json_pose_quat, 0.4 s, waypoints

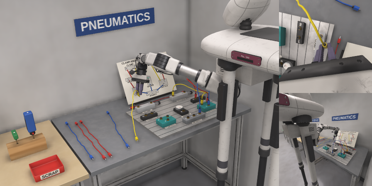R 846 162 130, -12 29 -95, 91 42 1, 14. Base. Camera -708 1072 892, 79 -47 -39, -53 -85 -6
{"arm": {"position": [0.846, 0.162, 0.130], "rotation": [0.131, -0.534, -0.831, -0.088], "gripper": 0.014}, "base": [0.000, 0.000, 0.000]}

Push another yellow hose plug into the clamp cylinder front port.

{"arm": {"position": [0.818, 0.094, 0.113], "rotation": [0.300, -0.522, -0.771, -0.206], "gripper": 0.000}}
